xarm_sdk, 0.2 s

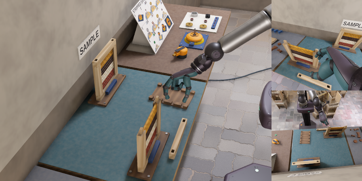R 489 311 1082, 1 53 -85, 100 0 1, 55, tips 15 12 124, 24 82 125, 6 82 125, -10 40 66, -21 39 59. Base. Camera 221 1467 1999, 29 -75 -60, -94 -34 -2
arm.set_servo_cartesian([489.1, 311.4, 1082.0, 179.2, -31.9, 90.7])
arm.set_gripper_position(485)
arm.move_thumb(14.9, 11.9, 124.3)
arm.move_index(23.9, 81.6, 125.4)
arm.move_middle(6.3, 81.6, 125.3)
arm.move_ring(-10.0, 40.5, 65.7)
arm.move_little(-21.1, 38.7, 59.3)
base.move(0.0, 0.0, 0.0)

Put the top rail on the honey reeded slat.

arm.set_servo_cartesian([477.8, 287.8, 1022.5, 179.4, -31.5, 90.6])
arm.set_gripper_position(484)
arm.move_thumb(15.0, 11.8, 124.0)
arm.move_index(23.8, 81.4, 125.2)
arm.move_middle(6.2, 81.6, 125.3)
arm.move_ring(-9.8, 40.4, 65.4)
arm.move_little(-20.8, 38.8, 59.4)
base.move(0.1, 0.1, 0.0)
